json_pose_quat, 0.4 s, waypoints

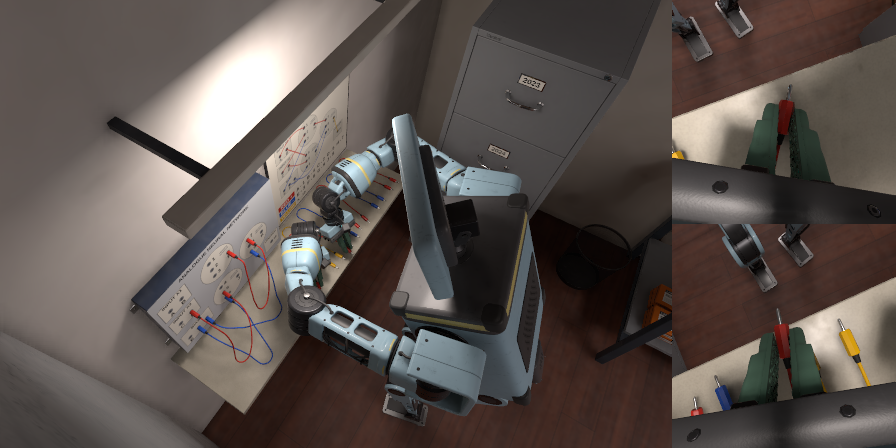R 410 -142 63, -45 20 -87, 39 92 1, 11. L 456 9 37, -32 31 -90, 69 73 1, 11. Base. Camera 184 550 1346, 19 -50 -84, -93 -37 1
{"right": {"position": [0.410, -0.142, 0.063], "rotation": [0.246, -0.192, -0.948, -0.053], "gripper": 0.011}, "left": {"position": [0.456, 0.009, 0.037], "rotation": [0.209, -0.360, -0.905, -0.088], "gripper": 0.011}, "base": [0.000, 0.000, 0.000]}

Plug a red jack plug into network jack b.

{"right": {"position": [0.390, -0.132, 0.142], "rotation": [0.136, -0.008, -0.991, -0.003], "gripper": 0.000}, "left": {"position": [0.418, 0.028, 0.137], "rotation": [0.118, -0.367, -0.921, -0.049], "gripper": 0.000}}
